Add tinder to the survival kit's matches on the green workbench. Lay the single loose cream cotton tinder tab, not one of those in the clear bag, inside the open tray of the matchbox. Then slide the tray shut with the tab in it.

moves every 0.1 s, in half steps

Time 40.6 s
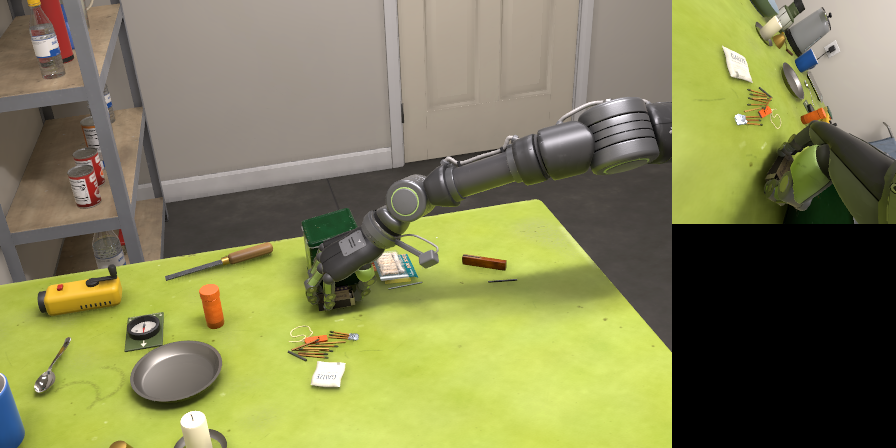C530 R484688513487596525404494472046t517520613i524572614m506591614r488581611l472582598e586619499

Rt500509499i500498500m500488500r500494500l500495501
Rt500511499i500497500m500487500
Rt500512499i500496500
Ri500498500m500491500l500498500
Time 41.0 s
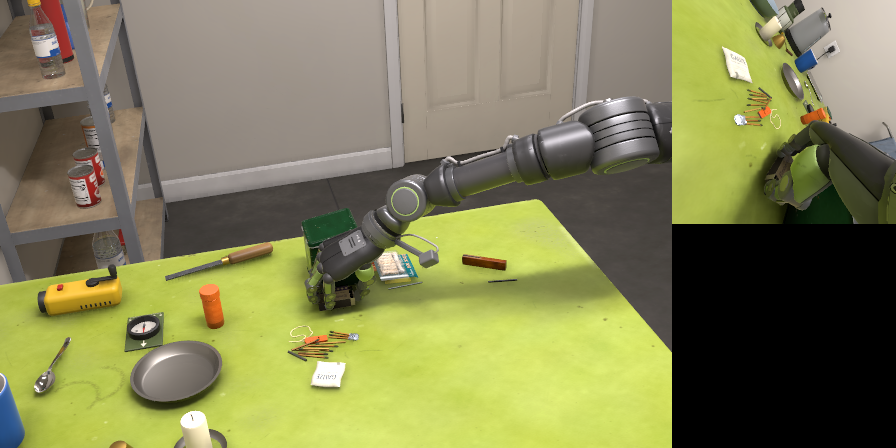C530 R484688513487596525404494472044t516520613i524570614m506589614r488575611l472577599e586619499

Rt500507499i500501500m501492500
Rt500505499i500503500m501493500
Rt500503499i500504500
Rt500503500
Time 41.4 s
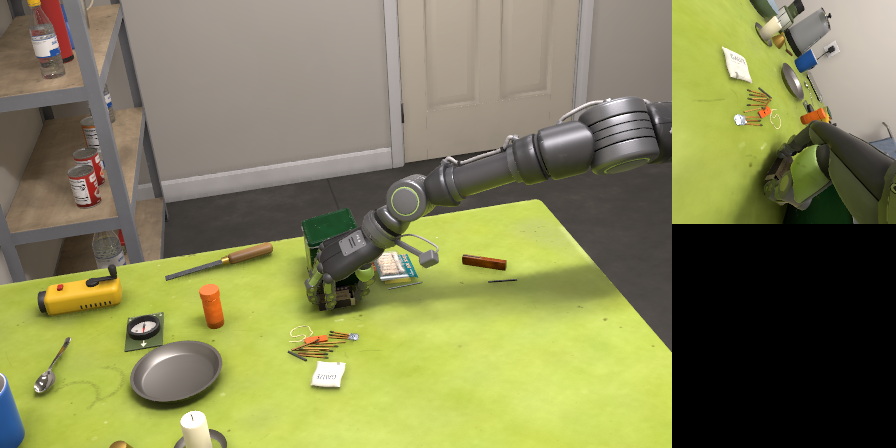C530 R484688513487596525404494472045t516519613i524569614m506589614r488575611l472576598e586619499

R504502501t500502500i501505501m500494500
hold
Rt500502500
Ri500502500
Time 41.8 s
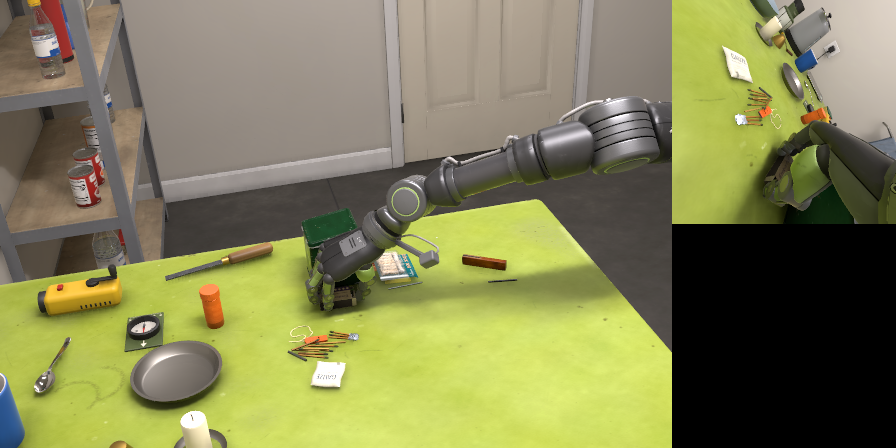C530 R484688513487596525404494472048t516517614i525574614m506589614r488575611l472576598e586619499

Rt500507499i500499500m500492500
R502502500t501514498i499496500m500491500
Rt501517497i499494500m500491499
R502504500
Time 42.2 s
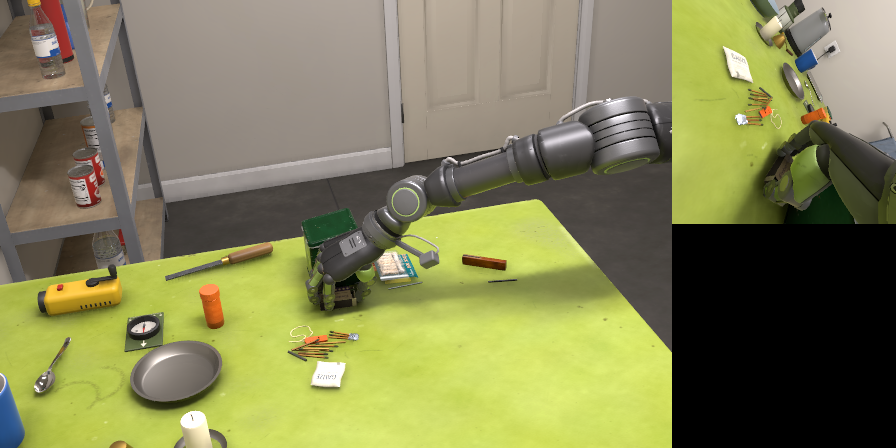C530 R484688513487596525404494472045t516518614i524571614m506589614r488575611l472576598e586619499

Rt500514497m501489499
Rt500512498
Rm501489500
hold
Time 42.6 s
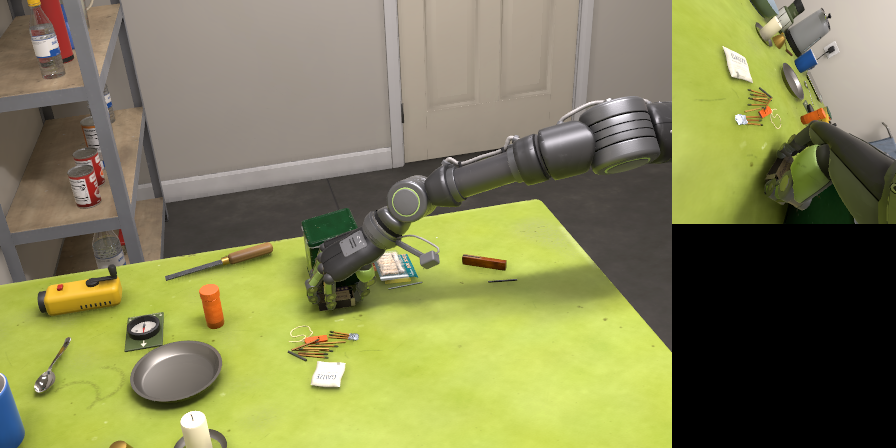C530 R484688513486596525404494472043t516520613i524568614m506589614r488575611l472576598e586619499

hold
R500500500500500500500
hold
hold
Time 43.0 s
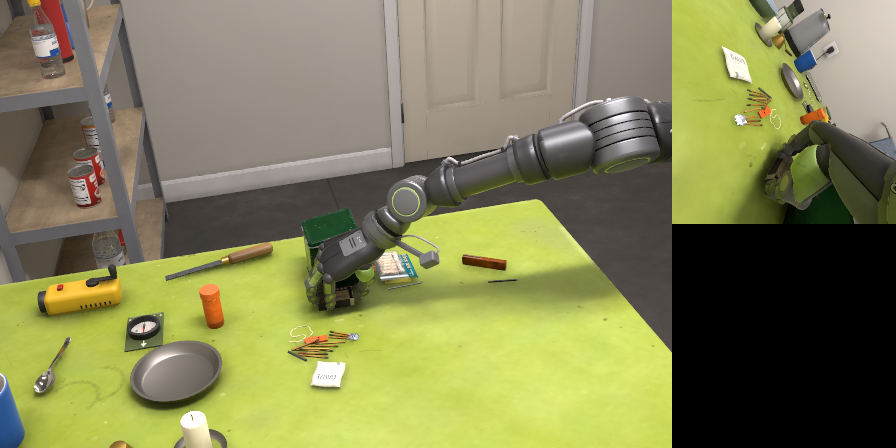C530 R484688513486596525404493472043t516520613i524568614m506589614r488575611l472576598e586619499

Rt500513498i500498500m501486499r500498500l501498501
R502498500500500500500
hold
hold
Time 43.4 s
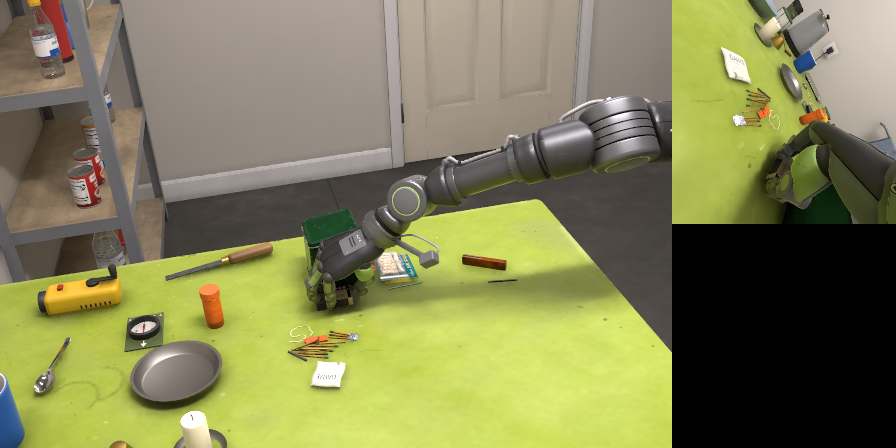C530 R484687513485596525404493472038t516523613i524567613m506586614r488573611l472574599e586619499

Rt502515497i500497500r500497500l500498500
Rt501514497i500498500m500491500r500498500
Rt500506499i500499500m500496500r500499500l500499500
Rt500499500i500502500m500499500r500502500l500502500
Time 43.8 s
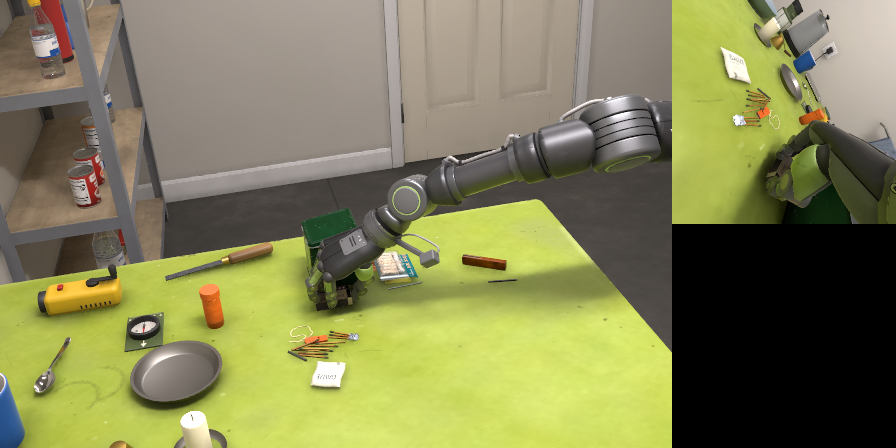C530 R484687513485596525404493472037t516524613i524566613m506587614r488571611l472572599e586619499

Rt500498500i500503500m500501500r500503500l500503500
Rt500497500m500502500r500504500l500503500
Rt500498500i500505501m500503500r500504500l500503499
Rt500496500i500507501m500505500r500505500l500504499
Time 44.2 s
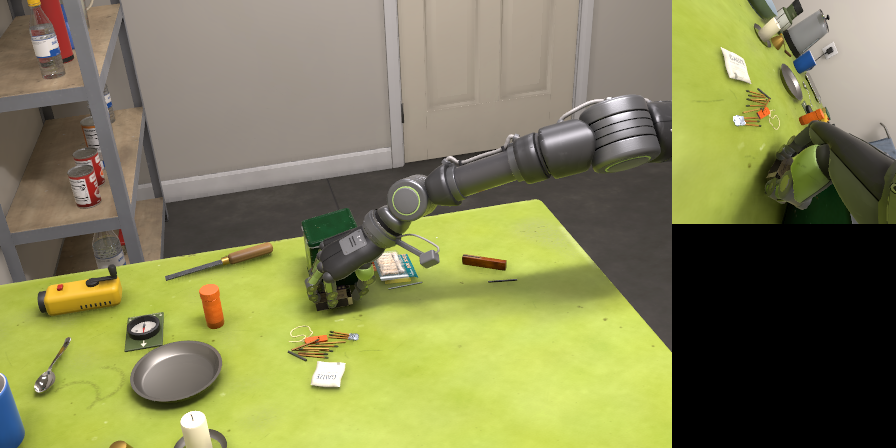C530 R484688513485596525404493472040t516520613i524566613m506587614r488575611l472576599e586619499

Rt500491500i500518500m501511500r500513500l500509498
Rt500487500i500521499m501514499r500515500l500514496
Rt500486500i501523497m501513499r500517500l499516495
Rm501512499l499511496
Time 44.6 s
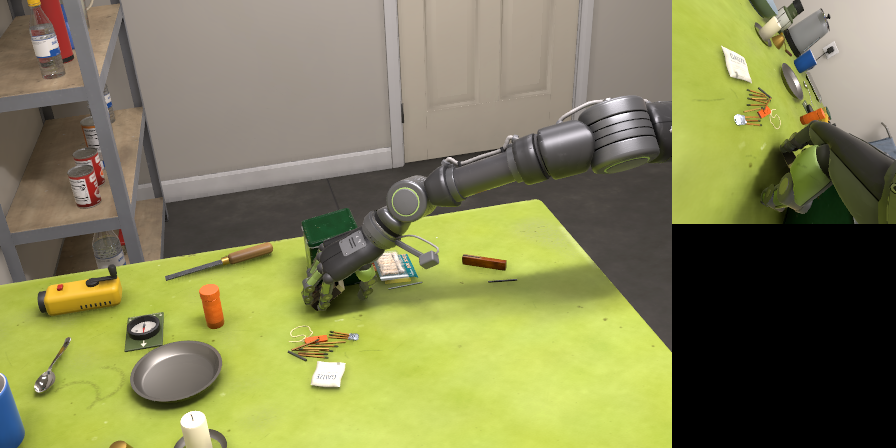C530 R484688513486596525404493472068t516509613i524584613m506602614r488591611l472587596e586619499

Rt500495500m500503500
Rm500498501l500503498
Rm500495501
Rm500495501
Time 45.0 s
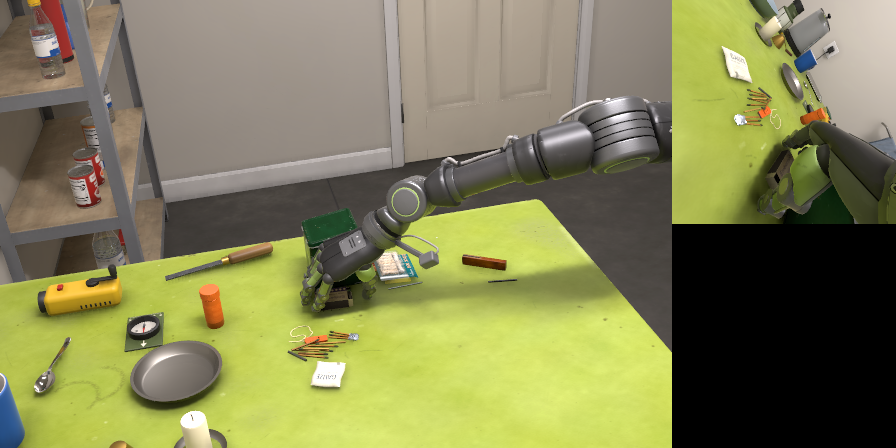C530 R484688513486596525404493472078t516504613i525591612m507604614r488597611l472592594e586619499

R502500500m500495500
R504502501500500498500m500495500
R504502501501498496500m500496500
R502500502503496496500
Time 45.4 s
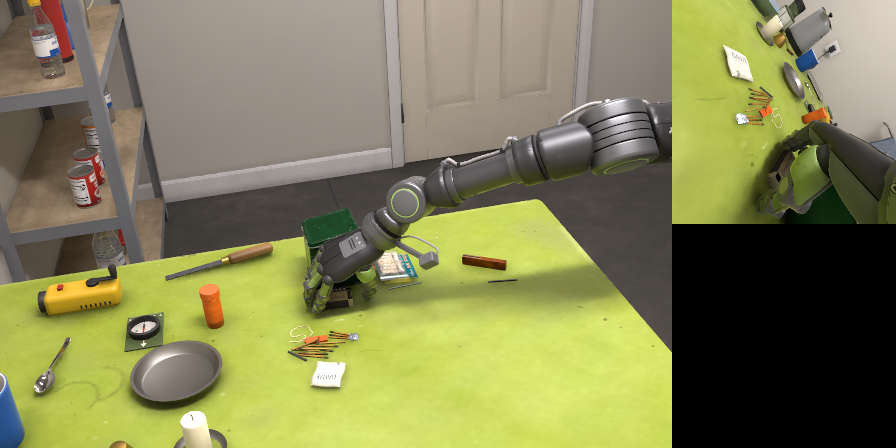C530 R484689513487596525404495472075t516504613i525592612m506598614r488597611l472591594e585619499

R499498504505494497500
R499496506507492495500m500499500
R499494506507488493500
R497496506510484492500
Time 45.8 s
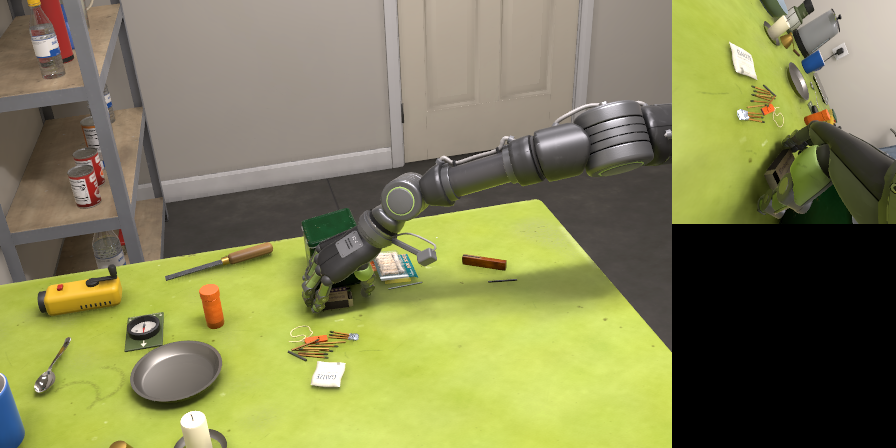C530 R483689514489595528406499466075t516504613i525592612m506597614r488597611l472591594e584621501

R497496507510484492500
R497496506509486494500
R497494504507490495500
R500496502
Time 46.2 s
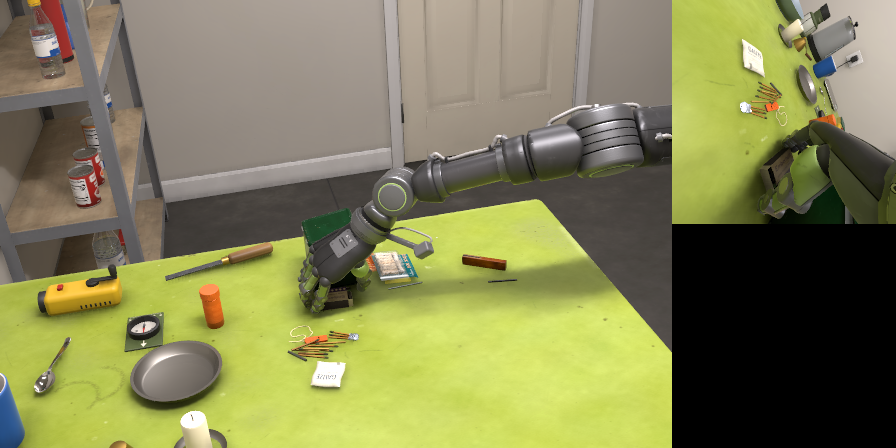C530 R482688515491594533410506458075t516504613i525592612m506596614r488597611l472591594e583623504

hold
hold
hold
R502496500
R500492498
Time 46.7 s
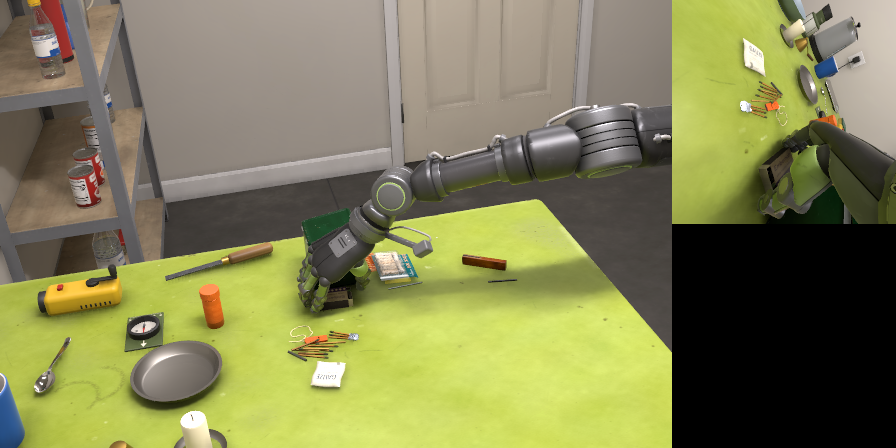C530 R482688515491594534410507457075t516504613i525592612m506596614r488597611l472591594e582623504

R496490497
R495488495
R495490495
R495490495500498500500
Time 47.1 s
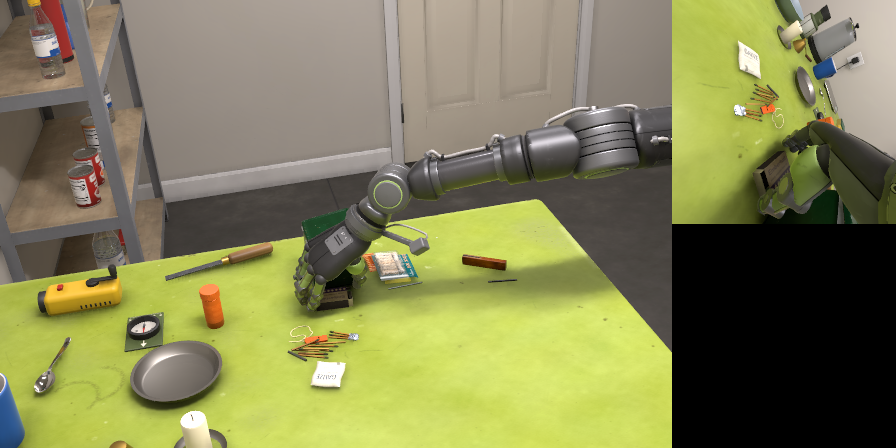C530 R481686514491594534410507457075t516504613i525592612m506596614r488597611l472591594e582624505

R494492497
R493496497
R494500499
R494502499
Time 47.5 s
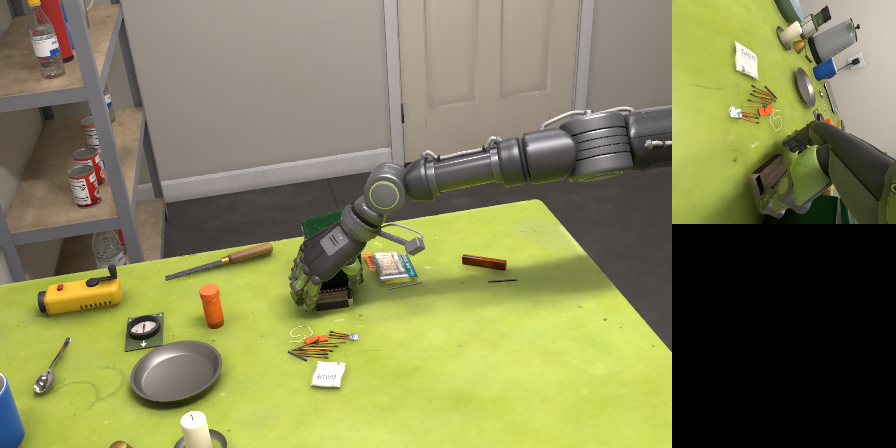C530 R479686514491594534410507456075t516504613i525592612m506596614r488597611l472591594e581626507

R496500499
R496500499
R496500499
R496502499
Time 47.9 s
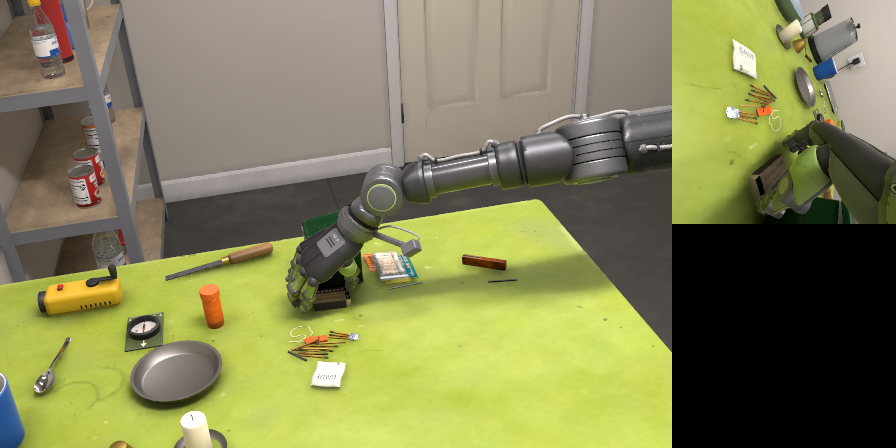C530 R478687514491594534410507456075t516503613i525592612m506596614r488597611l472591594e580629510

R496502499
hold
R500496500t501501500
R502492500
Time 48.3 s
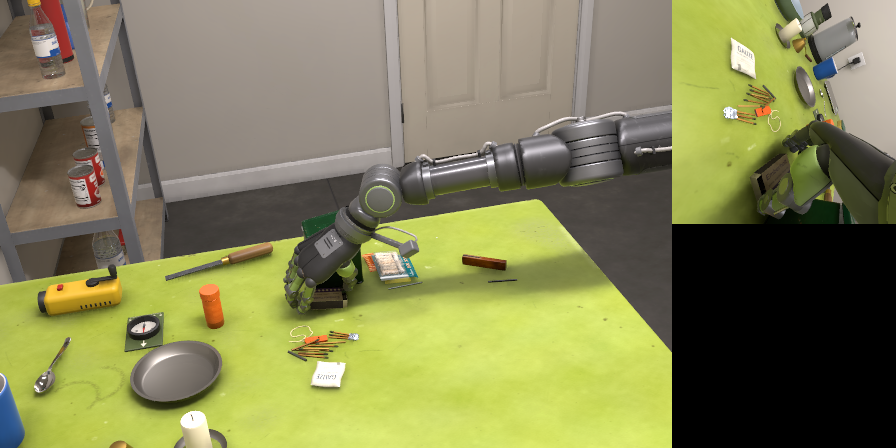C530 R477687514491594534410507457075t516504613i525592612m506596614r488597611l472591594e579631512

R504490501500500502500
R508490501497502504500
R512492500
R516494501
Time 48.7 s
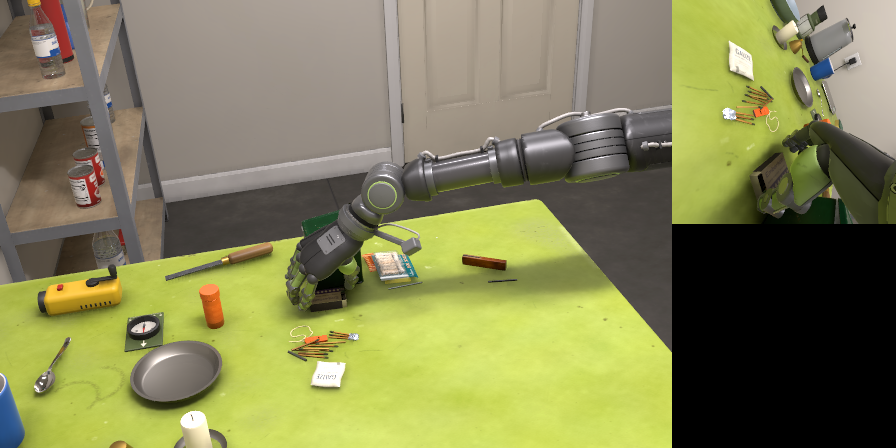C530 R478686514490594533410505457074t516504613i525592612m506596614r488597611l472592594e580628509

R518496503499500504500
R516500503
R516502503497502506500
R514504503
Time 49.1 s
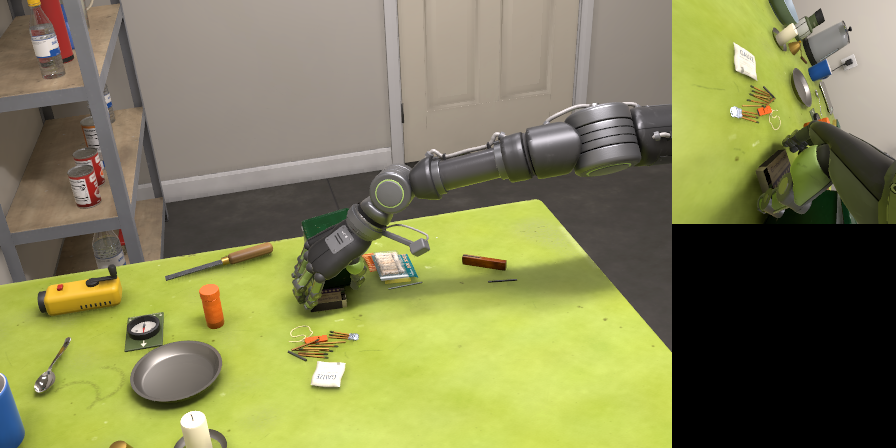C530 R480686514487594531409502458074t516504613i525592612m506596614r488597611l472592594e582623505

R514504503499502504500
R511506504499502504500
R509510504497502506500
R506508501
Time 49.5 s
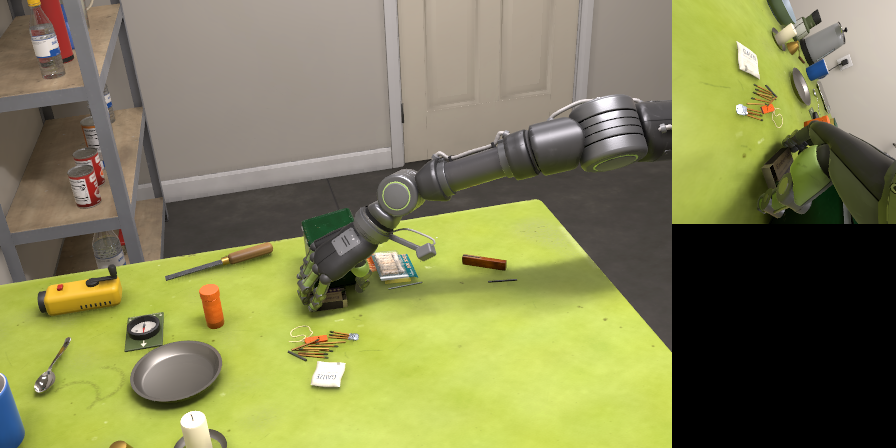C530 R482688515485594530409499459074t516504613i525592612m506596614r488597611l472592594e583620503

hold
hold
hold
R498494498503500496500t500501500i500502500m500498500r500498500l499501500
R497492495506498491500t500502500i501500500m500497500r500497500l499500500
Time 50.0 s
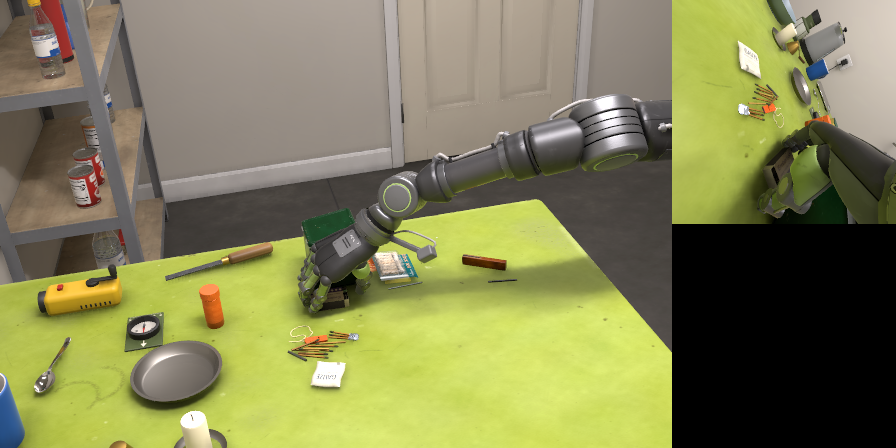C530 R482688515485594531409499459074t517504613i525592612m506596614r488596611l472591594e583620503

R495490495508496487500t500503500i500498500m500499500r500497500
R496492497507496485500t500507500i500494501m500499500r500496500l500498501
R498494500506496491500t500504500i500499500m500496500l500499500
R500498502503496494500t500504500m500495500r500496500
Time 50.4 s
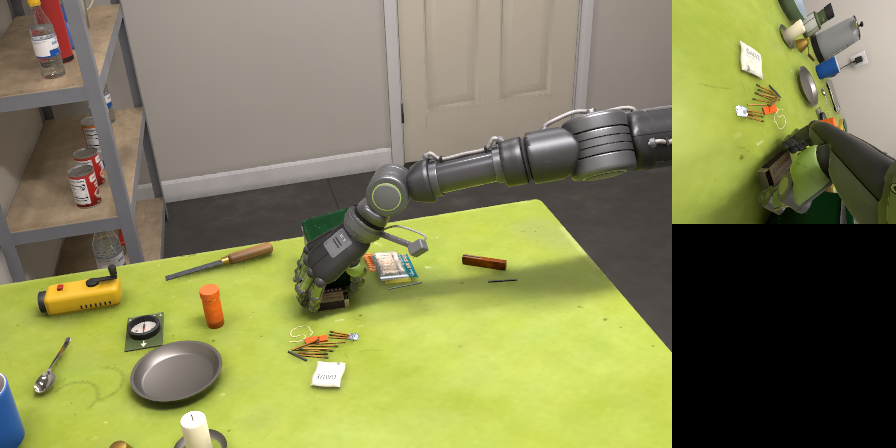C530 R481687514493593535410509457066t517510613i525589613m506594614r488591611l471591594e581626506

R500498500500494498500t500503500i500501500m500495500l501497501
R500496500500494498500t500504500i500498501m500495500r500496500l500497501
R500496500500494500500t500501500i500504499m500499500r500498500l500499500
R502498500500494500500t500506500i500501500m500498500r500497500l500499500
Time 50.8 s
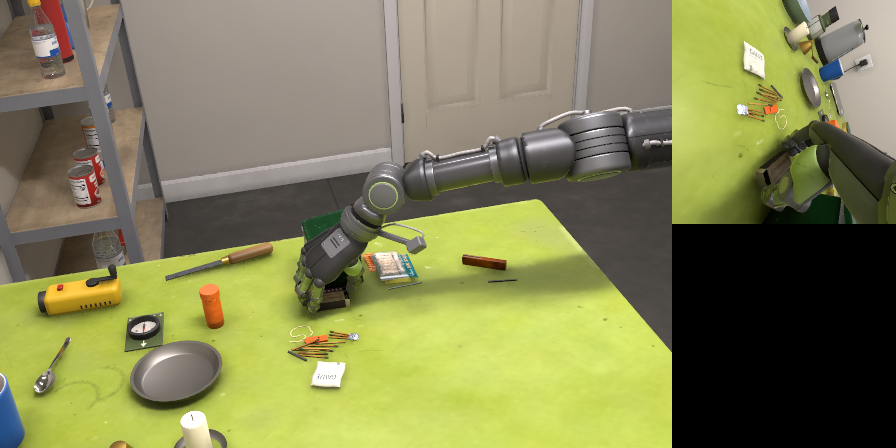C530 R480687514493593535412511454060t517513613i525590613m506588614r488587611l472584597e581627508

R502498498500492500500t499503500i500497501m500496500r500497500
R500498500502492498500t499504500i500494501m500495500r500495500l500499500
R500498500502492498500t500498500i500495501m501500500
R500498502500494498500i500497501m500502500r500498500
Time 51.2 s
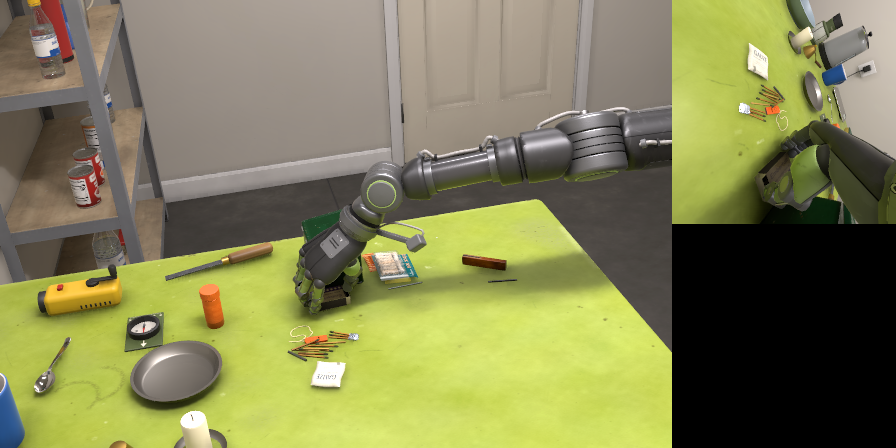C530 R480687514492593536415512449054t516516613i525586613m506585614r488583611l473581598e580628510

R502496500500496500500t500501500i500501500m500499500
R502496500t500501500i500501500m500499500r500503500l499505499
R502494498503504496500i500501500
R502494498503508493500t500497500i500502500m500503500r500505500l499506498
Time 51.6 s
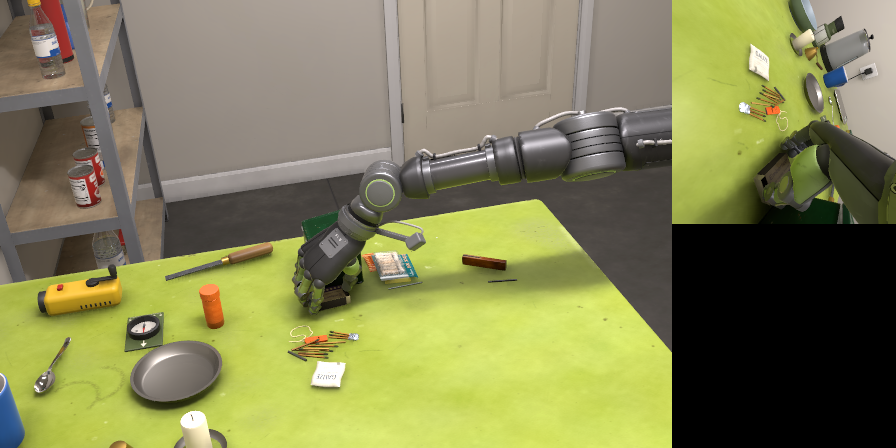C530 R480687514492593536415513448054t516515613i525586613m507585614r488585611l472583597e579629512

R504496501505510493500l500505498
R506498501502508498500
R508498501500508502500t500496500i500503499m500503500r500504500l500505498
R511496498495508505500t500498500r500502500
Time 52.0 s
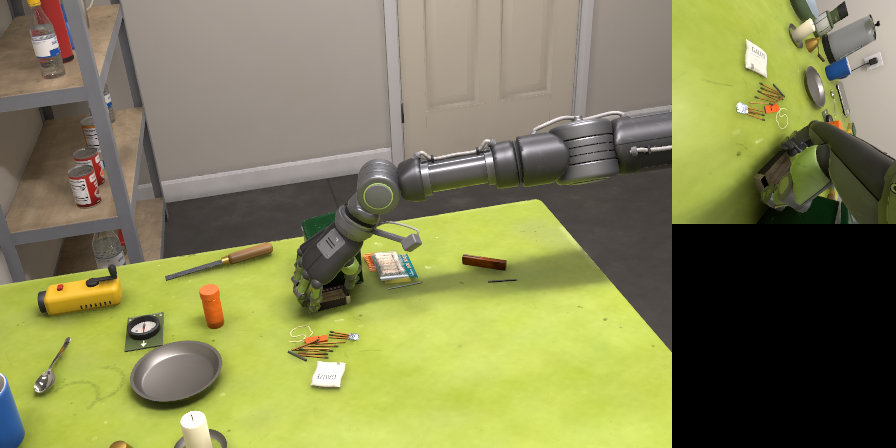C530 R480687514497592538413516454060t516512614i525587613m507588614r488589611l472585596e579631513

R510498500494508509500t500495500i500505499m500505500r500505500l499506498
R510500502494506511500t500498500i500504499m500502500r500501500l499504499
R510504502493506515500t500495500i500507499m500504500r500504500l499505498
R510504502493504517500t500497500m500503500e514472470
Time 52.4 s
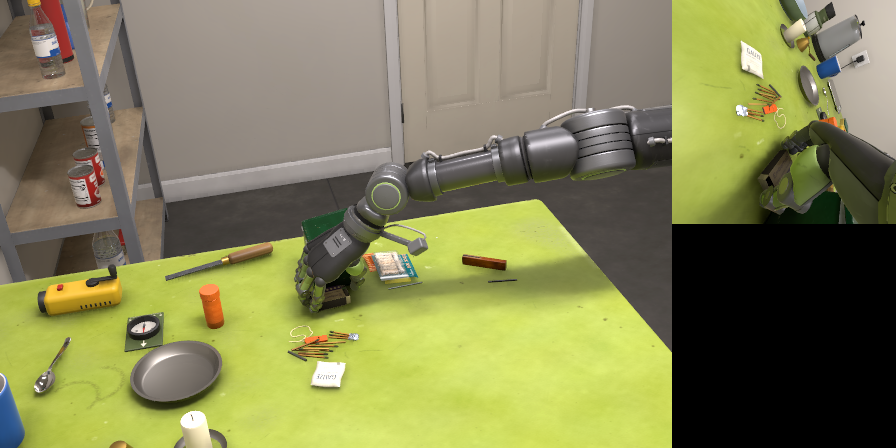C530 R481687514492594534410508457066t516508614i525589613m507592614r488592612l471590595e582624506

R508504500493502515500e512478480
R506502501496500511500
R504502501497500507500
hold
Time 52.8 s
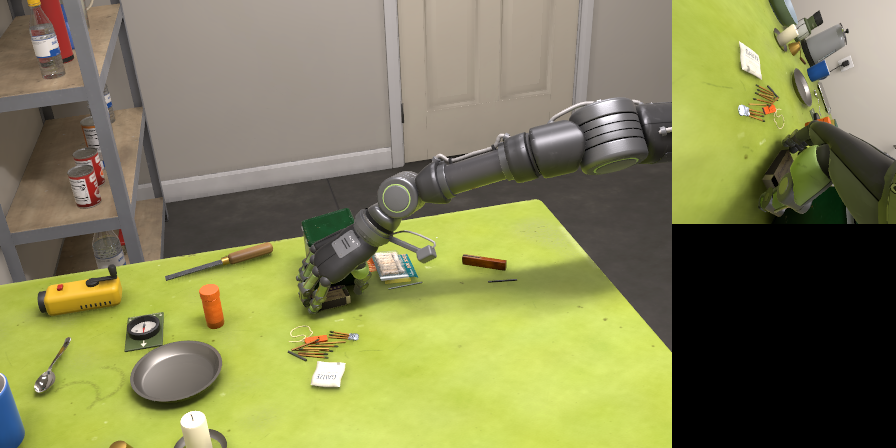C530 R482688514484594531409499458071t516506614i525592612m507594614r488595611l471592594e584620503

hold
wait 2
R502494500t500499500r500501500
R502490502502498502500
R504486503502494502500i500499500r500498500l500499500
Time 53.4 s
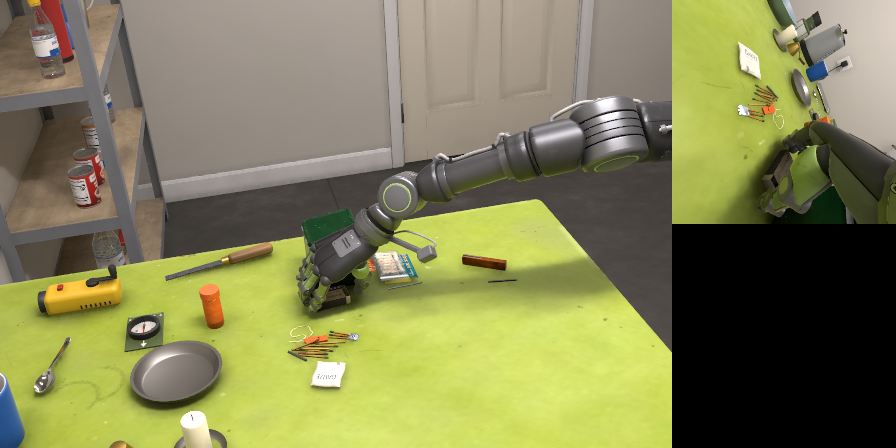C530 R482688514484594531409498458072t516505614i525592612m507594614r488596611l471592594e584620503

R505486505502490502500t501505500i500497501m500499500
R507486507500486500500t500502500i500499500m500497500l500498501
R507488507500484498500t500504500i500499500m500495500r500497500l500501500
R507490505500482498500t500501500i500499500m499500500r500495500l500499500
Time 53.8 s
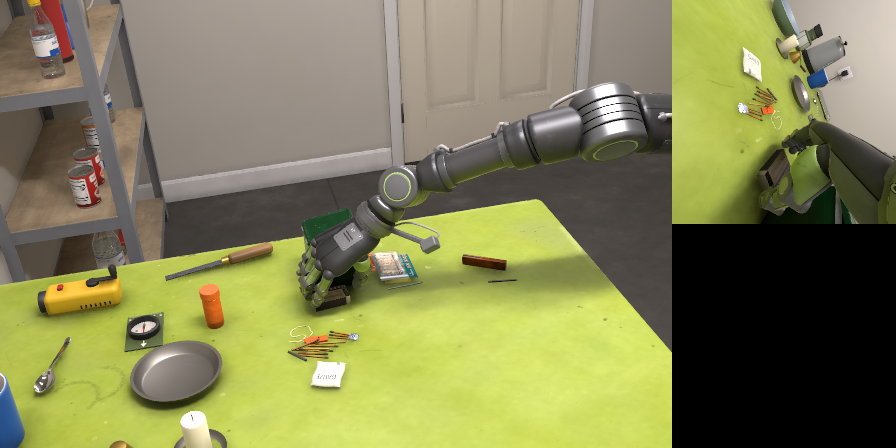C530 R482685515481593530413498450067t516508614i525589613m507592614r488592612l471591594e584616506

R507492505502482498500t500505500i500497501m500501500l501496502
R507494505502482498500t500502500i500502500m500497500r500499500l501499501
R509498506500484498500t500504500i500499500r500497500l501496502
R509500506500486498500t500504500i500497501m500495500r500497500l500498501
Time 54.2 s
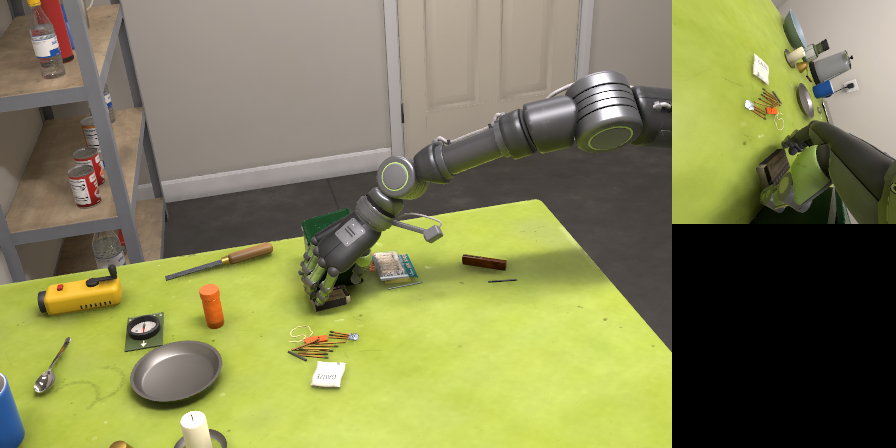C530 R483685516478593529420500440062t516511614i525589613m506589614r488588612l472588595e583614510

R507502503i500497501m500496500l500497501
R504504501500496500500m500497500
R502504500t500502500m500499500
R502504500t500499500i500501500l500502499
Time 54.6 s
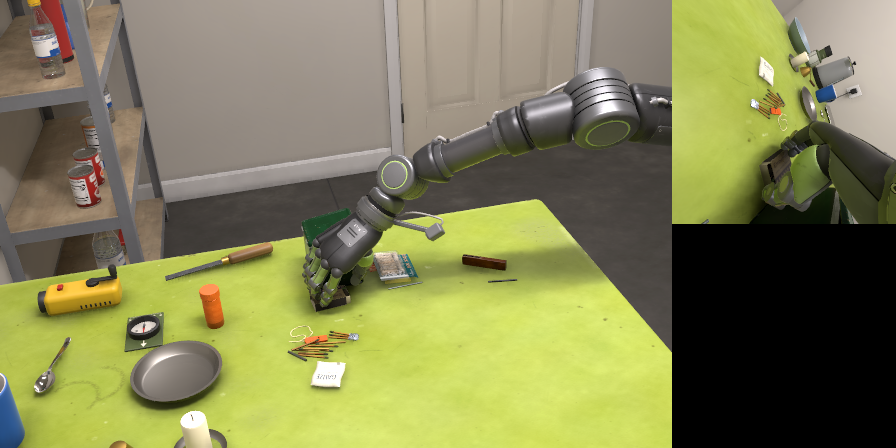C530 R484686517478593528422500437055t516515614i525586613m506586614r488586611l472585596e583614511

R502504500t500501500m500499500l500500501
R502504500t500506499i500498500m500498500
R502498500t501511499i500495501m500496500
Rt501512499i500495501
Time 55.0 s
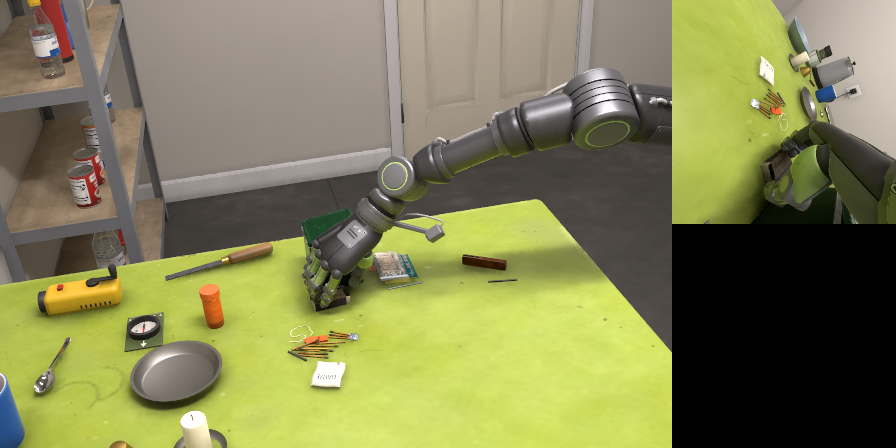C530 R484686517477593528422500437049t516519613i525584613m506585614r488586611l472585597e582614512

Rt501509499i500495501
Rt500505499i500496500
Ri500497500
hold
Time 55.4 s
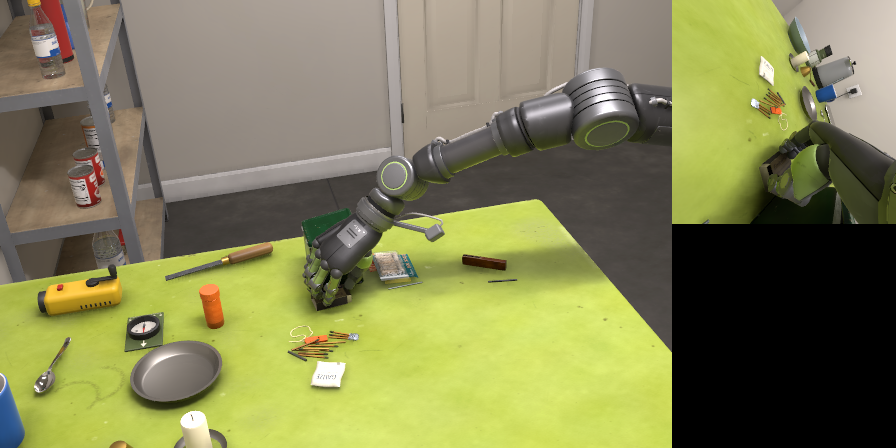C530 R484686517478593528422500437037t517528612i525579614m506582614r488586611l472584597e582614511

Rt499488501i500505500m500502500r500499500
Ri500506500m500503500
Rt499489501m501504500
hold
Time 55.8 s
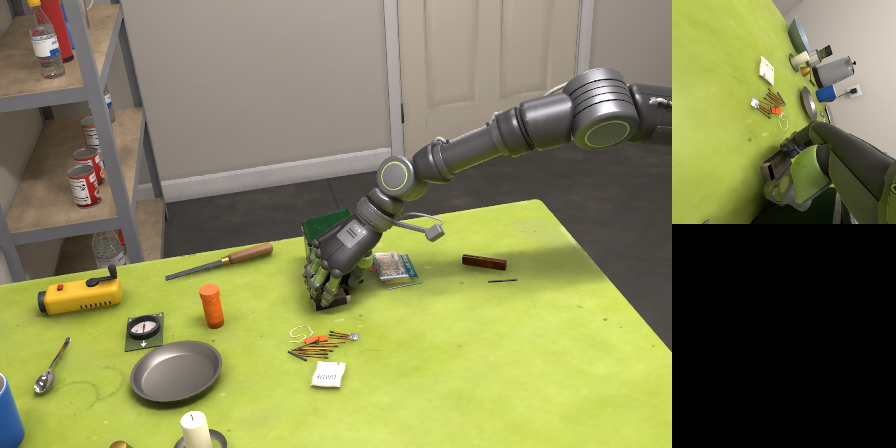C530 R484686517478593528422500437050t516518613i525584614m506584614r488585611l472584597e582614511

Rm501503500
hold
hold
Rm500501500
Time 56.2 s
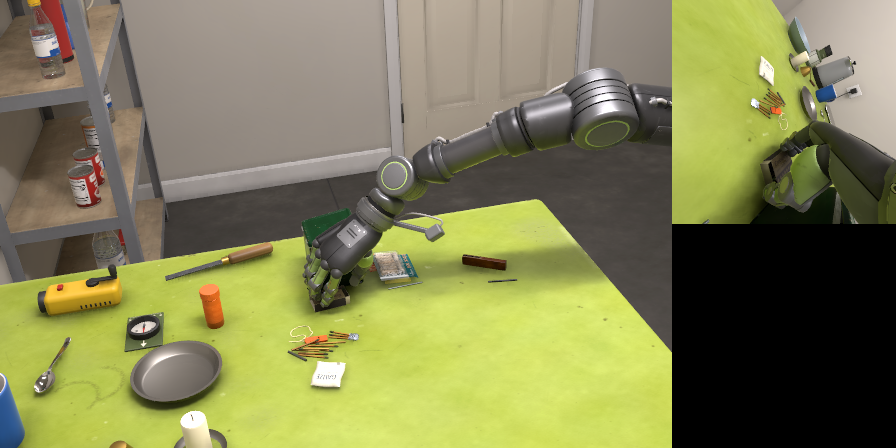C530 R484686517478593528422500437053t516516613i525584614m507586614r488585611l472584597e582614511

hold
Rm499500500
hold
Rm500499500
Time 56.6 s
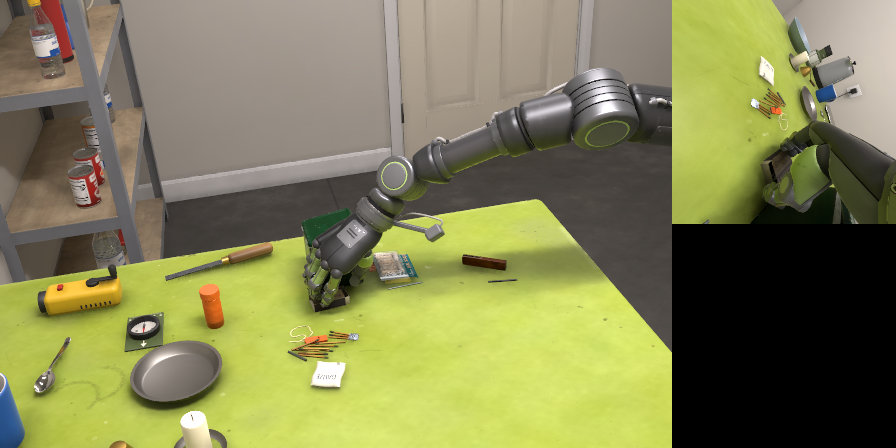C530 R484686517478593528422500437054t516515613i525584614m506587614r488585611l472584597e582614511

hold
hold
R504498501m500499500
Rm500498500
hold
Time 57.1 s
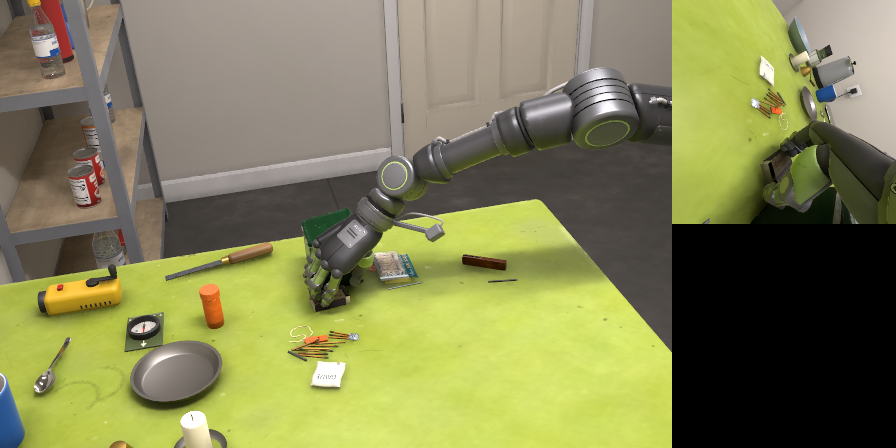C530 R484686517478593528422500437053t516515613i525584614m506586614r488585611l472584597e583614511

hold
hold
hold
hold
R502498500500498500500
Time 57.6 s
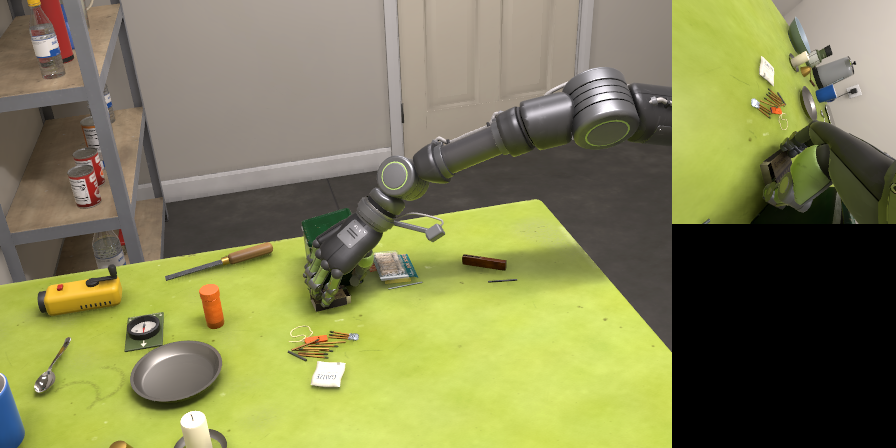C530 R484686517478593528422500437053t516515613i525584614m506585614r488585611l472584597e583614511

R502500502500492502500t500501500i500499500m500499500l500499500
R501500504500488502500t501503500i500498500r500499500l500499500
R501500504500488502500t501508499i500496500m500498500r500496500l500499500
Rt501511499i500496500m500496500
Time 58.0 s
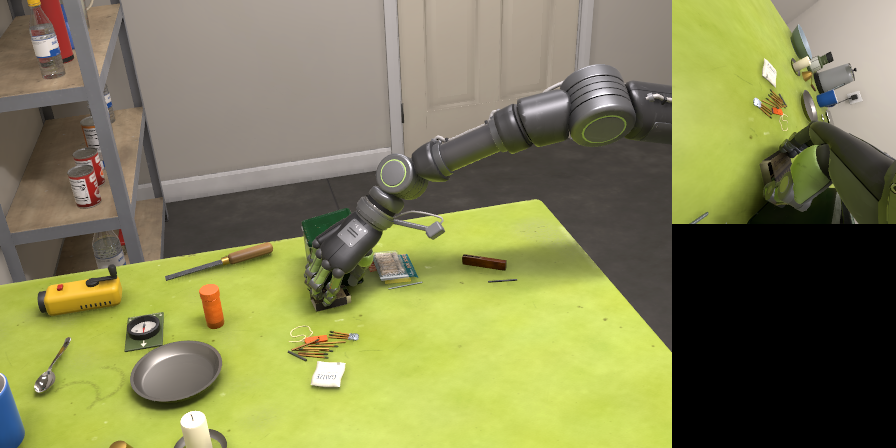C530 R483686517475593526426499432047t516518613i524579614m506584614r488584611l472580598e582613514

R502500500t501512498i500496500m500495500r500495500l500499500
Ri500497500m500495500
Rt499496501i501502500m500499500r501500500l499499500
Ri501503500r500497500l499501500
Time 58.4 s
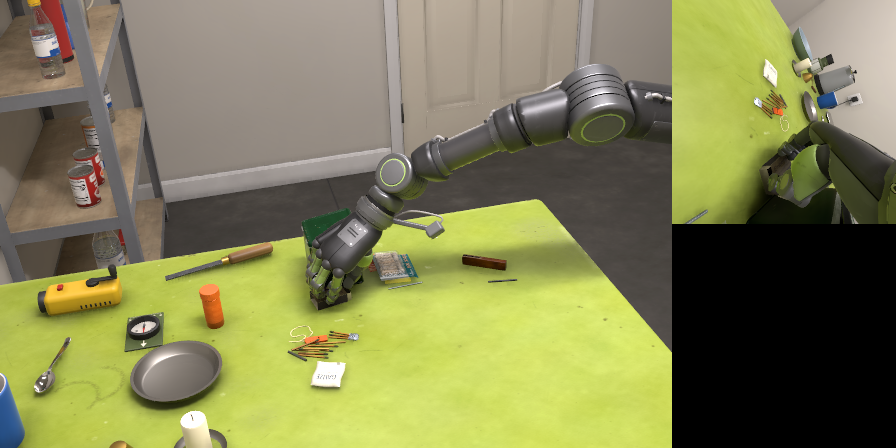C530 R483686517475593526427499431033t517528612i524573614m506579614r489580611l473576599e582614515

Rt499495501i500501500m500499500r500499500l499500500
R502502500t500501500m500496500r500495500
R502500500t500503500r500497500
Rt500501500m500501500
